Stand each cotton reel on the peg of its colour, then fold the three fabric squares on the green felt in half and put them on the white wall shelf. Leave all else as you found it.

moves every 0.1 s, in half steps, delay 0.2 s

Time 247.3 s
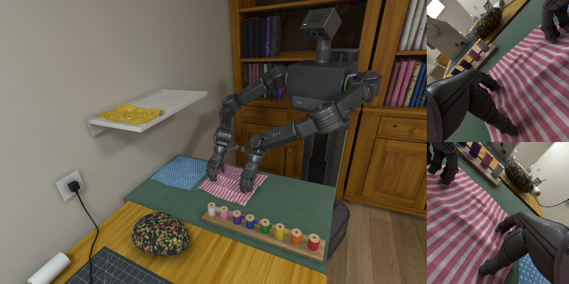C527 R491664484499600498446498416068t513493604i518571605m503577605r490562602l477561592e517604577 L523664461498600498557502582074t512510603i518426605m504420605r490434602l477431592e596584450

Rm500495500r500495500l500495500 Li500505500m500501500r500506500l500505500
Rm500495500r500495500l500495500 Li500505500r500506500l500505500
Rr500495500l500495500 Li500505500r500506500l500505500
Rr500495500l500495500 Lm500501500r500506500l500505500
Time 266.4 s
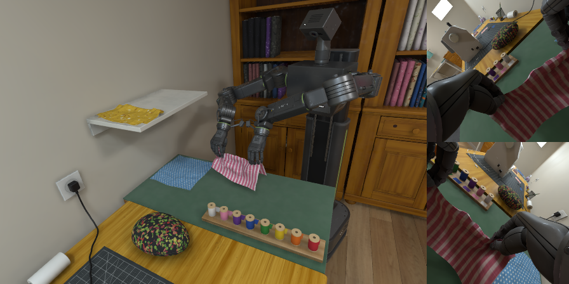C527 R499632481499600497451497413000t513534605i518542606m503541607r489538602l477540591e512593579 L532631461498600498553502585000t516459600i517450605m505457606r489460602l477459592e602556443

R536478486 L543476493i500524489e523462492
R530484489 L538480495500498500500e520478490
R524488491501498501500 L528484496
R519490494 L523488495t502474482i500524488m499512493
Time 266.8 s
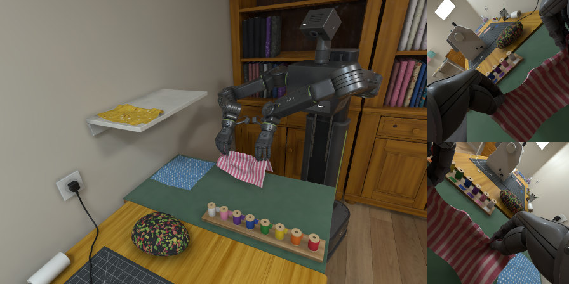C527 R505628479499600497451497413000t513534605i518542606m503541607r489538602l477540591e512592576 L539627460498600498552503586000t517459600i516450606m505458605r489460602l477459592e607548441

R513492496 Ll500501500
Lr500501500
Li499525488
hold
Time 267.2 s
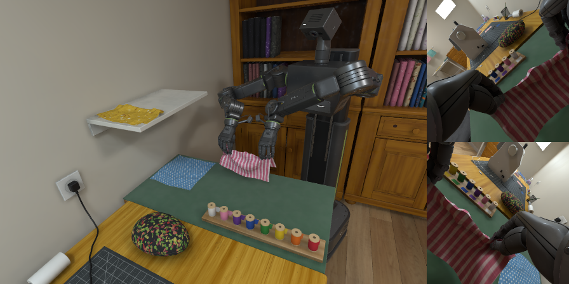C527 R507627478498600498452497412000t513534605i518542606m503541607r489538602l477540591e512592574 L542625459498600498551502586000t518459600i517449606m505459605r489461602l476459592e609546440

Lm500510494
Lt499477484m500506497
hold
R503500500499500501500 Li499527487
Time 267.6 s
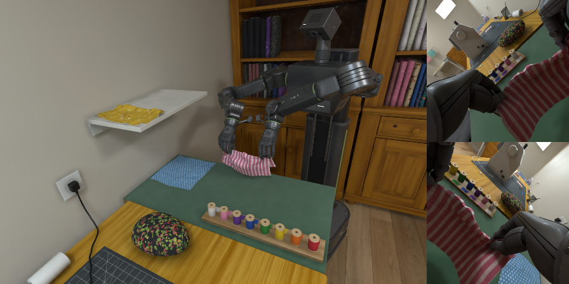C527 R507627478498600498452497412000t513534605i518542606m503541607r489538602l477540591e512592574 L542625459498600498551502586000t520455599i517449606m504467600r489461602l476460592e609546440

Lm500503499
Lt499477484
Li499528487
Lm500504498
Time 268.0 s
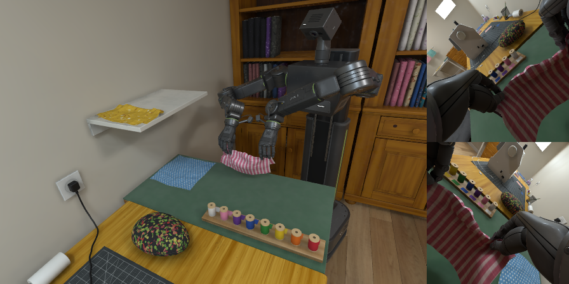C527 R507627478498600497452497412000t513534605i518542606m503541607r489538602l477540591e512592575 L542625459498600498551502586000t520454599i517448606m504468601r489461602l476460592e609546440

hold
Lt499477483
hold
hold
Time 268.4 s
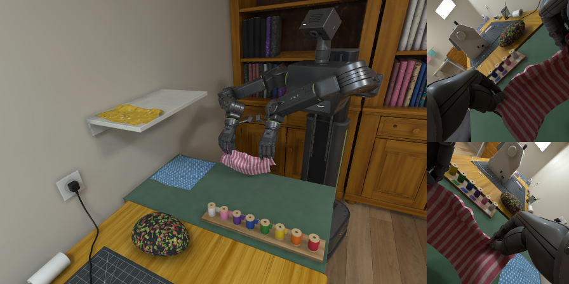C527 R507627478498600497452497412000t513534605i518542606m503541607r489538602l477540591e512592575 L542625459498600498551502586000t520454599i517448607m504468601r489461602l476460592e609546440

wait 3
R503494500 L503496500
R503488500e500490497 L503488500e497492503
R503476500e500480497 L503478500e497480503
R503464500e500466497 L503466500e497468503
R504454502e500456497 L504454502e497458503
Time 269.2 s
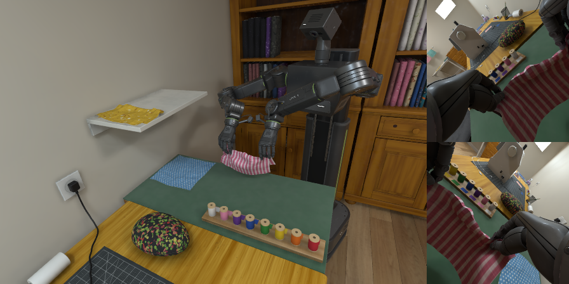C527 R507627478498600497452497412000t513534605i518542606m503541607r489538602l477540591e512592575 L542625459498600498551502586000t520454599i517448607m504468601r489461602l476460592e609546440

R503442500e499446499 L504442502e499448501
R503432500e500440497 L503432500e500440500
R503426500e499436496 L503428500e500438500
R503430500e500436497 L503430500e500438500
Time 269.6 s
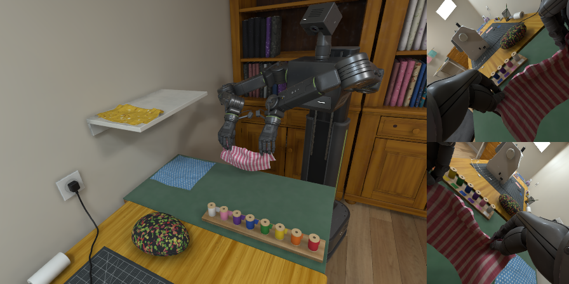C527 R507621478498600497452497412000t513534605i518542606m503541607r489538602l477540591e512586575 L542619459498600498551502586000t520454599i517448607m504468601r489461602l476460592e609540440

R503432500e500436497 L503432500e499438501
R501436501e500438497 L503436500e499440501
R501440501e500440497 L503440500e499442501
R501440501e500442497 L503440500e499444501
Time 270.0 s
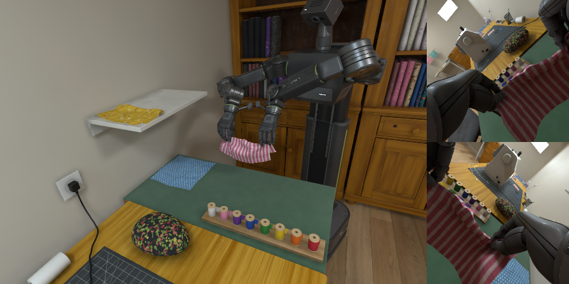C527 R507610478498600497452497412000t513534605i518542606m503541607r489538602l477540591e512576574 L542608459498600498551502586000t520454599i517448607m504468601r489461602l476460592e609530440

R503442500e500444497 L503442500e497446500
R503438500e500442497 L503438500e497444500
R503436500e500440497 L503436500e497442500
R503434500e500438497 L503434500e499440501
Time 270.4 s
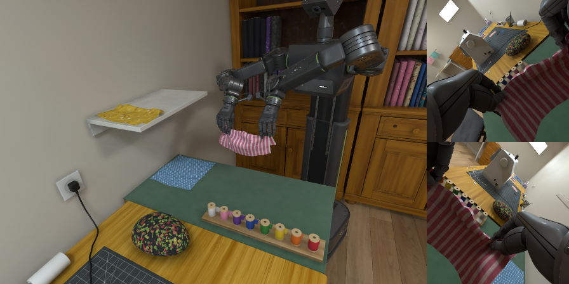C527 R507600478498600497452497412000t513534605i518542606m503541607r489538602l477540591e512565575 L542598459498600498551502586000t520454599i517448607m504468601r489461602l476460592e609518440

R503438500e500440497 L503438500e499442501
R503442500e500442497 L503442500e497444500
R503442500e500442497 L503442500e497444500
R503440500e500440497 L503440500e497444500
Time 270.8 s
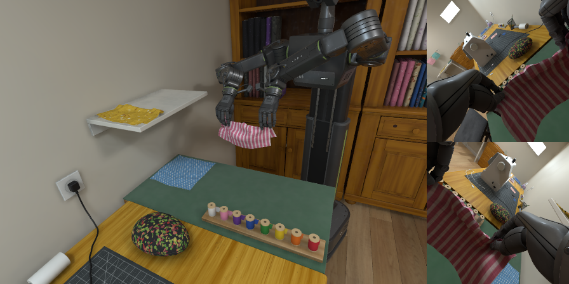C527 R507591478498600497452497412000t513534605i518542606m503541607r489538602l477540591e512558575 L542590459498600498551502586000t520454599i517448607m504468601r489461602l476460592e609511440

R503438500e500440497 L503440500e497442500
R503436500e500438497 L503438500e499442501
R503438500e500440497 L503440500e499442501
R503440500e500442497 L503440500e499444501
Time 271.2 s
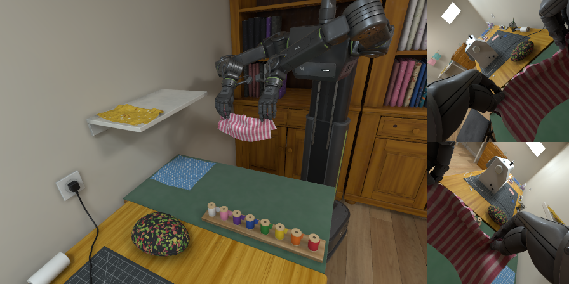C527 R507581478498600497452497412000t513534605i518542606m503541607r489538602l477540591e512546575 L542580459498600498551502586000t520454599i517448607m504468601r489461602l476460592e609500440

R504442502e500444497 L503440500e499446501
R504442502e500446497 L503442500e499446501
R504444502e500446497 L503444500e497448500
R503444500e500446497 L504446502e497448500
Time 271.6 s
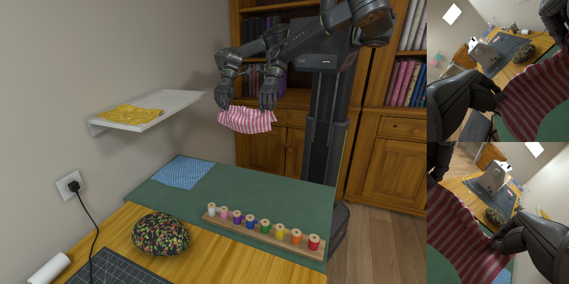C527 R507573478498600497452497412000t513534605i518542606m503541607r489538602l477540591e512539575 L542572459498600498551502586000t520454599i517448607m504468601r489461602l476460592e609493440

R503450500e502446496 L504450502e496450501
R503458500e503452497 L504458502e494458500
R503470500e500466497 L503470500e494470500
hold
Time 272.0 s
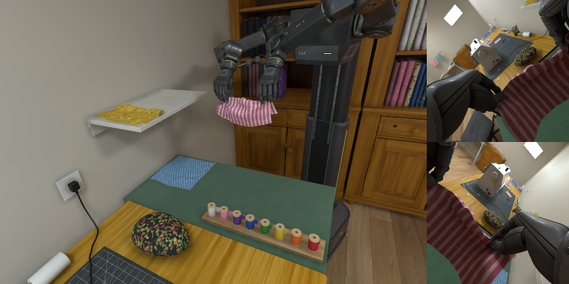C527 R507565478498600497452497412000t513534605i518542606m503541607r489538602l477540591e512531575 L542564459498600498551502586000t520454599i517448607m504468601r489461602l476460592e609485440

hold
hold
hold
hold
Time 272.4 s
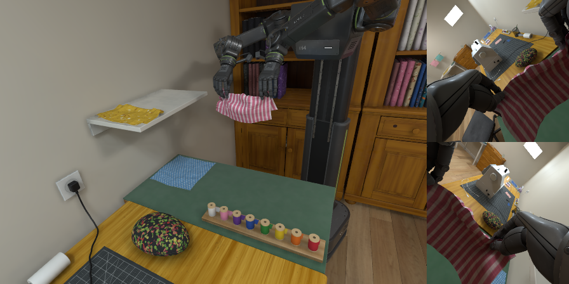C527 R507562478498600497452497412000t513534605i518542606m503541607r489538602l477540591e512527575 L542560459498600498551502586000t520454599i517448607m504468601r489461602l476460592e609481440

B499499500
B492492497
B481481494
B470471490
L502492520497500500500 B465465488
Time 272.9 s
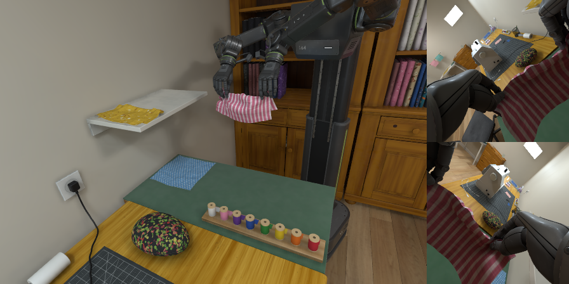C527 R507562479498600498452497412000t513534605i518542606m503541607r489538602l477540591e512527577 L542560460498600499552502586000t520454599i517448607m504468601r489461602l476460592e609481442

B464465487
B470470490
B482482494
B495491497
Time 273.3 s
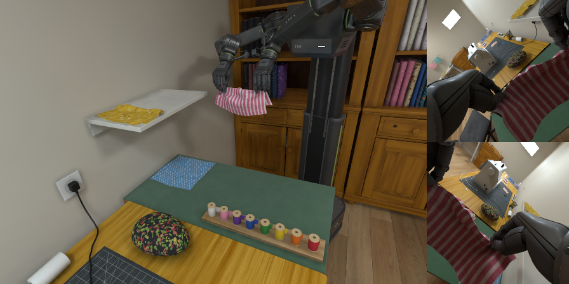C527 R506561503498600497449496414000t513534605i518542606m503541607r489538602l477540591e514527599 L540559484498600498554503584000t520454599i517448607m504468601r489461602l476460592e606481461

B504488494
L501504483 B509474488
B512461482
B513455480
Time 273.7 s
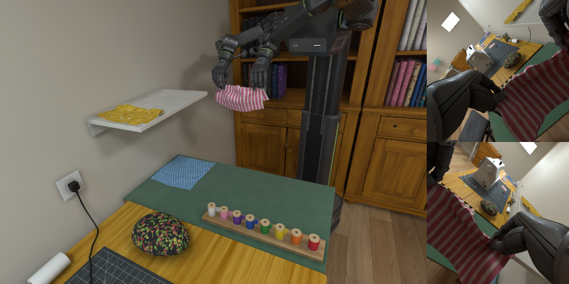C527 R505561511498600498448497415000t513534605i518542606m503541607r489538602l477540591e513527607 L539560491498600498555503583000t520454599i517448607m504468601r489461602l476460592e604481469

B511458481
B508469485
B504485493
hold
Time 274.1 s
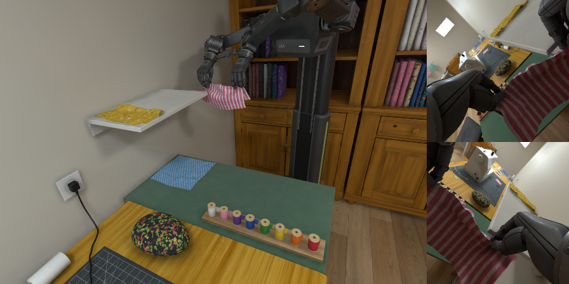C527 R485562530498600497443496418000t513534605i518542606m503541607r489538602l477540591e501527625 L518560508499600498560503580000t520454599i517448607m504468601r489461602l476460592e583481481

hold
hold
hold
hold
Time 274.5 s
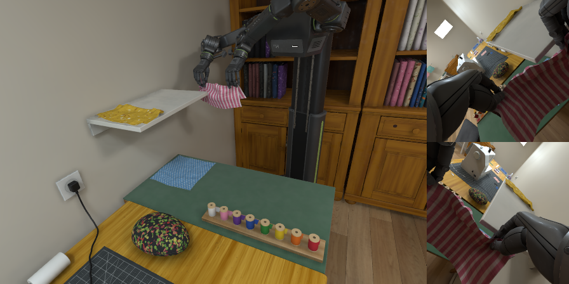C527 R484561531497600498443497418000t513534605i518542606m503541607r489538602l477540591e498527627 L516560508498600499561503579000t520454599i517448607m504468601r489461602l476460592e581481482

hold
hold
hold
hold
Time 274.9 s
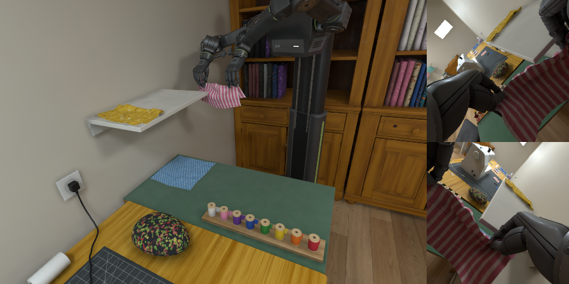C527 R482562533498600497442497418000t513534605i518542606m503541607r489538602l477540591e499527628 L514560511498600498561503579000t520454599i517448607m504468601r489461602l476460592e579481483

hold
hold
hold
hold
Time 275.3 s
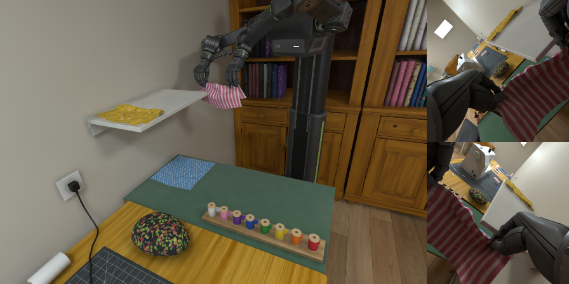C527 R483562532498600498443497418000t513534605i518542606m503541607r489538602l477540591e498527628 L516560509498600498561503579000t520454599i517448607m504468601r489461602l476460592e580481483

hold
hold
R500496500 L501498501
R493496507 L493498507500502500500
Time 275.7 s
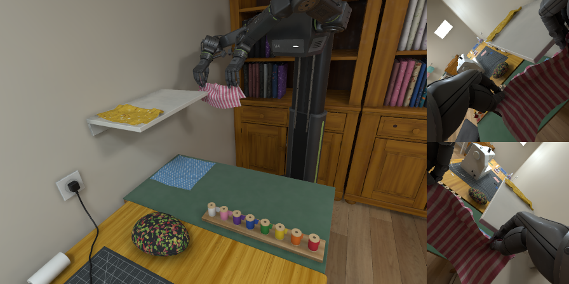C527 R482562533498600497442497418000t513534605i518542606m503541607r489538602l477540591e498527628 L515560510498600498561503579000t520454599i517448607m504468601r489461602l476460592e579481483

R480496513500502500500 L484496515500504500500
R469496520 L474496522499506501500
R459494527499504501500 L465494530499510501500
R451492532499504501500 L456494535499510501500
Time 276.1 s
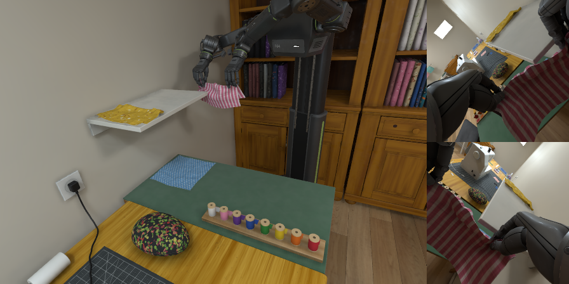C527 R481561533498600498442497418000t513534605i518542606m503541607r489538602l477540591e498526629 L514560511498600498561503579000t520454599i517448607m504468601r489461602l476460592e579481484

R445492534499504501500 L452492539499512501500
R440490536499504501500 L449492542500512503500e467508541
R439490537499506501500 L449492542498514504500
R439490537497506503500 L447492543498514504500
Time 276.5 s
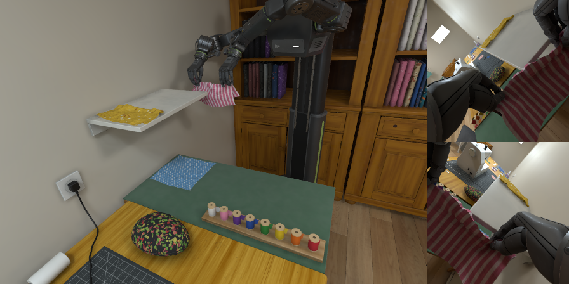C527 R474561537497600497441496419000t513534605i518542606m503541607r489538602l477540591e499525632 L507559515498600497565503576000t520454599i517448607m504468601r489461602l476460592e575483488

R439490537 L447492543497514503500e470526536
R438490536499504501500 L447492543499514501500e469540531
R436490534499506501500 L445492540499512501500e472548529
R435492530 L443494536500512503500e472554529
